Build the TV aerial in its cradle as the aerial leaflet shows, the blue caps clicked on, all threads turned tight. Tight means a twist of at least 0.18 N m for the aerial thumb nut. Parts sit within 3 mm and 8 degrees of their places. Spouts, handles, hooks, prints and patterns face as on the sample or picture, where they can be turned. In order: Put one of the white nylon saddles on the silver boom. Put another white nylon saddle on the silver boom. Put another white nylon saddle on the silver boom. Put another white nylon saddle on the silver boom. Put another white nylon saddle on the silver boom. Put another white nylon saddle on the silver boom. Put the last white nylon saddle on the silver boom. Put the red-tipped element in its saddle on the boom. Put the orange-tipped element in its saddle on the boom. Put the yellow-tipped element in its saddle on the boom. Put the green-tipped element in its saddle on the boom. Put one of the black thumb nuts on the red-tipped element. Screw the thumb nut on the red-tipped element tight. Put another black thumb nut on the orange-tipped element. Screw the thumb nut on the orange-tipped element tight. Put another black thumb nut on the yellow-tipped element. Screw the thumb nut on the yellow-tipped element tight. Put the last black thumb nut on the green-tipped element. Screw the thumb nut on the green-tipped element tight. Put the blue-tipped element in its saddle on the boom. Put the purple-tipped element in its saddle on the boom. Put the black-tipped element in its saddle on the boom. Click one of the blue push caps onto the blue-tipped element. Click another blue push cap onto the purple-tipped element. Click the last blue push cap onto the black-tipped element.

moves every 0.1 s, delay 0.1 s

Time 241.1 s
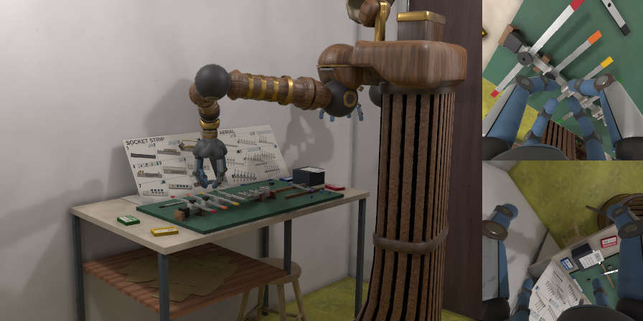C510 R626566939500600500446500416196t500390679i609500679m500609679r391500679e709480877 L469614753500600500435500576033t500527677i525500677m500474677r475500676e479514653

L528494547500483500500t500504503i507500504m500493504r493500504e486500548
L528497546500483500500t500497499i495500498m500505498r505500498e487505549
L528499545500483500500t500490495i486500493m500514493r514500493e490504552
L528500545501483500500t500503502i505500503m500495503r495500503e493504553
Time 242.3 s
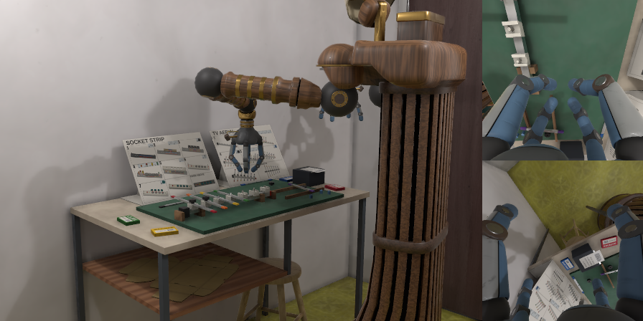C510 R626566940500600500446500416196t500390679i609500679m500609679r391500679e709479877 L504610816500600499400500508036t500528679i528500679m500473679r473500679e472516720

L528499546501484500500e517505549
L528499545501483500500e520505549
L528500545501483500500e522507547
L528500546501484500500e525509547
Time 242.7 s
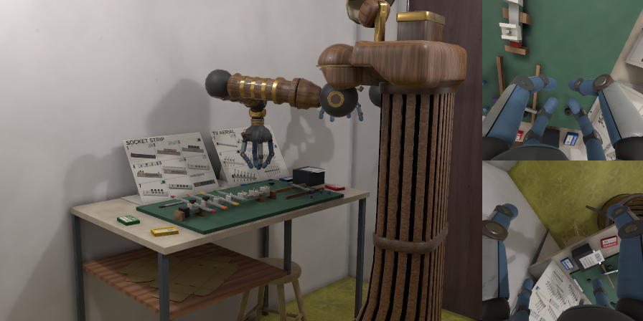C510 R626566940500600500446500416196t500390679i609500679m500609679r391500679e709479877 L518611840500600499402500478036t500528679i528500679m500473679r473500679e480518742

L528502546501484500500e528508546
L527504544501483500500e531509546
L525507540501485501500e531510541
L521508535501487501500e529512535
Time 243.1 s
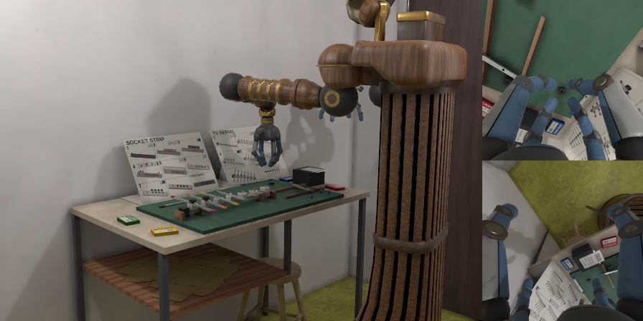C510 R626566940500600500446500416196t500390679i609500679m500609679r391500679e709479877 L530612861501600499411500454036t500528679i528500679m500473679r473500679e492521763

L515508525501490500500e523510526
L510507515502493500500
L504503506
hold
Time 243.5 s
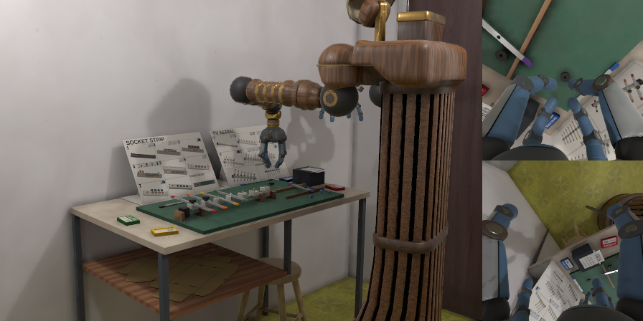C510 R626566940500600500446500416196t500390679i609500679m500609679r391500679e709479877 L536616872500600500418500443036t500528679i528500679m500473679r473500679e501524774

L500499499
L500499499500500500500
hold
L500501498500499500500
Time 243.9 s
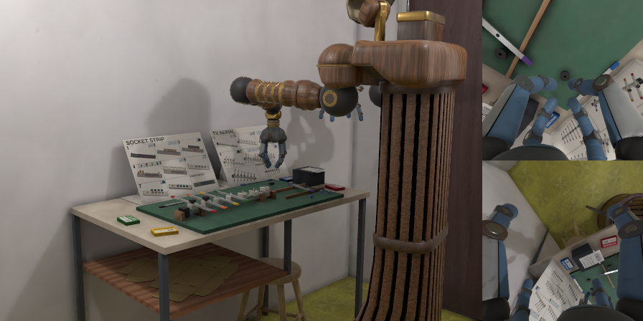C510 R626566939500600500446500416196t500390679i609500679m500609679r391500679e709479877 L536616872500600500418500443036t500528679i528500679m500473679r473500679e502525775

L499507499500496500500
L497514499500492500500
L497520499500488500500
L497524499501486500500
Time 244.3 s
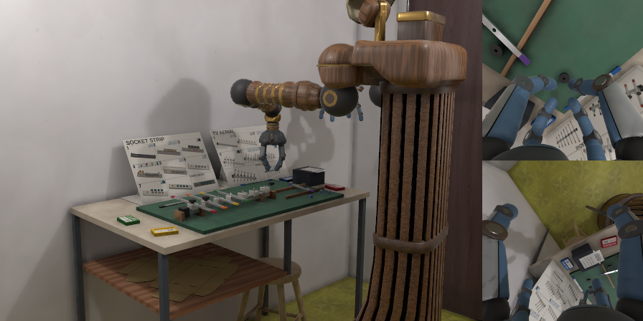C510 R626566939500600500446500416196t500390679i609500679m500609679r391500679e709479877 L535620872500600499423500436036t500528679i528500679m500473679r473500679e502527775

L499525499501487501500e505512504
L500524498500490501500
L500520499500494500500
L500517499
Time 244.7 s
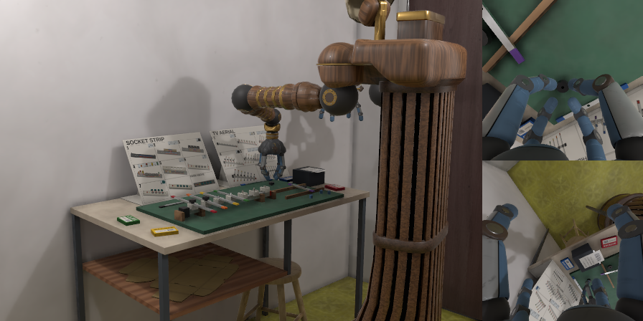C510 R626566939500600500446500416196t500390679i609500679m500609679r391500679e709479877 L534630872500600500435499424036t500528679i528500679m500473679r473500679e503532776

L500512498
L500508498t500497500i497500500m500503500r502500500
L501504499t500491500i492500500m500509500r508500500
L501502499t500488500i488500500m500512500r512500500
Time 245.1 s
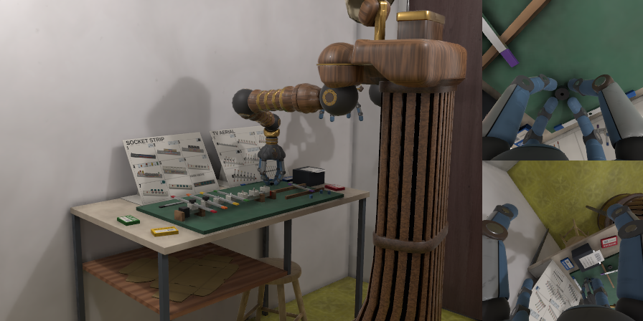C510 R626566939500600500446500416196t500390679i609500679m500609679r391500679e709479877 L534637872500600500437500423033t500526679i527500679m500474679r473500679e504537776

Lt500498499i497500499m500503499r503500499
Lt500495497i493500496m500508495r507500496
Lt500491493i486500491m500515490r513500491
Lt500488493i483500490m500517490r516500491
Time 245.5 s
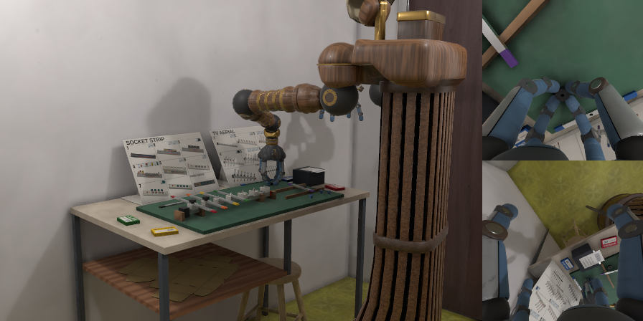C510 R626566939500600500446500416196t500390679i609500679m500609679r391500679e709479877 L534637872500600500437500423022t500521679i521500678m500479679r479500678e504537776

L501497498i484500491m500516491r514500492
L501489498i485500492
L500478498500499500500e499488500
L497466494500494500500e495480497
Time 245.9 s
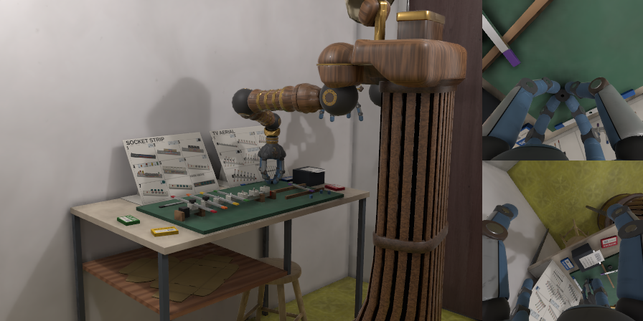C510 R626566939500600500446500416196t500390679i609500679m500609679r391500679e709479877 L534635872500600500437500423020t500520678i520500678m500480678r480500677e503536776

L494457487500488500500e488475490
L488458476500484500500e482472481
L483466465500484500500
L479476458500484500500
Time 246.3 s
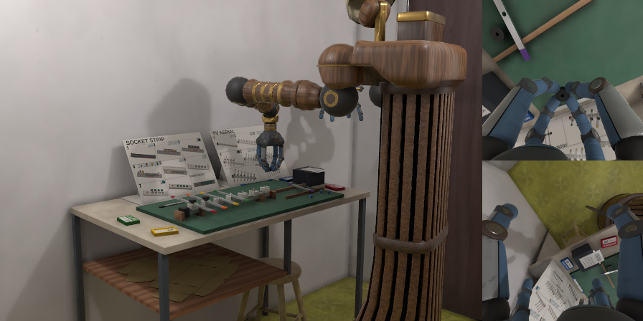C510 R626566939500600500446500416196t500390679i609500679m500609679r391500679e709479877 L531618865499600500452500412020t500520678i520500678m500480678r480500677e497525770

L477484455499484499500e473487462
L476492453499484499500e476488463
L476496452499483499500e477490460
L476498451499483499500e478493457
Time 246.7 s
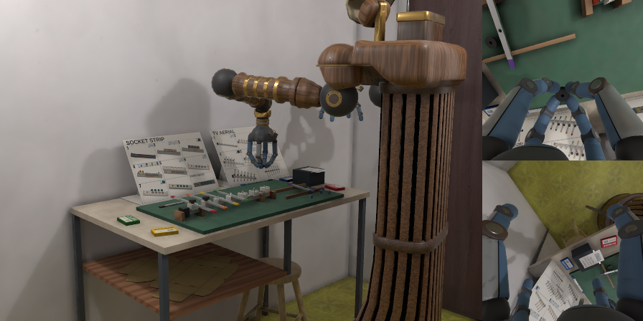C510 R626566939500600500446500416196t500390679i609500679m500609679r391500679e709479877 L521612845499600501475501403020t500520678i520500678m500480678r480500677e485517752

L476499451499484500500e481494458
L476500451499484500500e483495457
L476500452499484500500e485495456
L476500452499484500500e487495455
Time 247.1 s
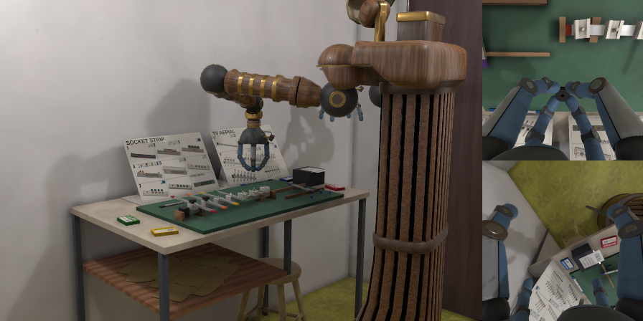C510 R626566939500600500446500416196t500390679i609500679m500609679r391500679e709479877 L510612824499600501500501400020t500520678i520500678m500480678r480500677e476513732

L476499452499484499500e490493455
L476499452500484499500e492493453
L476499452500484500500e494495452
L476500452499484500500e497494455
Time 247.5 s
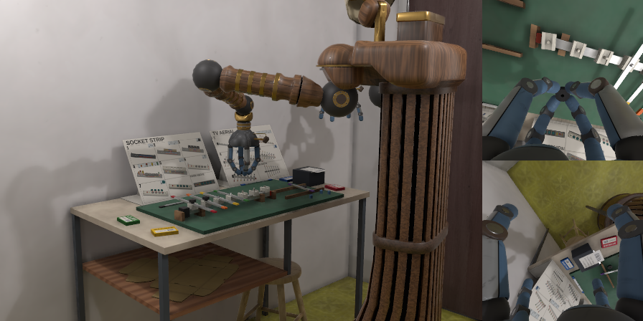C510 R626566939500600500446500416196t500390679i609500679m500609679r391500679e709480877 L500612803500600501525501403020t500520678i520500678m500480678r480500677e472510710

L476500452499484500500e499495454
L476500452499484500500e501495453
L477501452500484500500e504496453
L477503453500484500500e506496455
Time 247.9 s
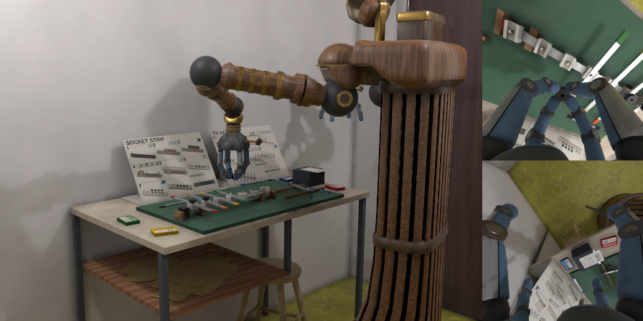C510 R626566939500600500446500416196t500390679i609500679m500609679r391500679e709479877 L489612782500600500548500412020t500520678i520500678m500480678r480500677e472507687

L477505453499484500500e508496459
L479507457499486500500e508499463
L482509464500488500500e507503468
L487508473500491500500
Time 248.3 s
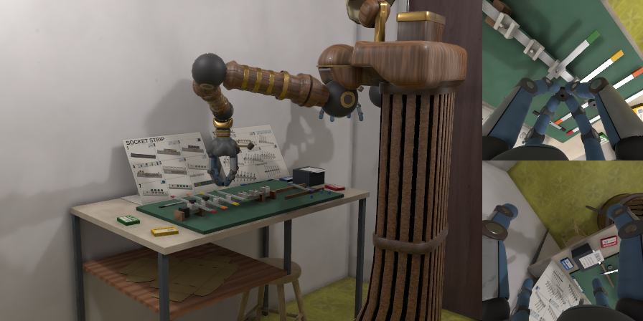C510 R626566939500600500446500416196t500390679i609500679m500609679r391500679e709480877 L480615763500600500567500426020t500520678i520500678m500480678r480500677e475505667

L491507482499494500500
L496504491499497500500
L499501497500499500500
hold
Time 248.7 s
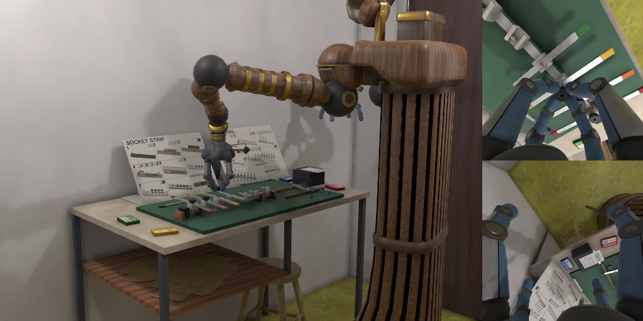C510 R626566939500600500446500416196t500390679i609500679m500609679r391500679e709480877 L477617756500600500572500431020t500520678i520500678m500480678r480500677e477507660

L501499499
hold
hold
L500501499
L500503499
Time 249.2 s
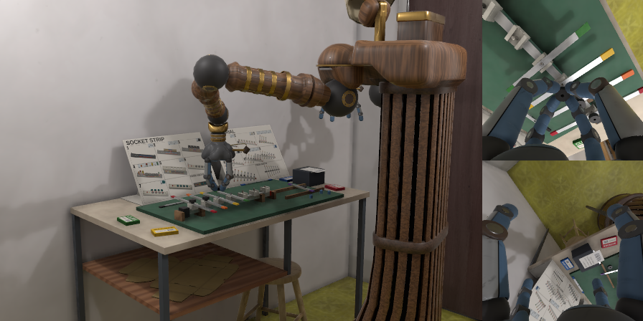C510 R626566939500600500446500416196t500390679i609500679m500609679r391500679e709480877 L477617756500600500573500431020t500520678i520500678m500480678r480500677e477507660

L500504499
L500505499
L500505498
L500505498
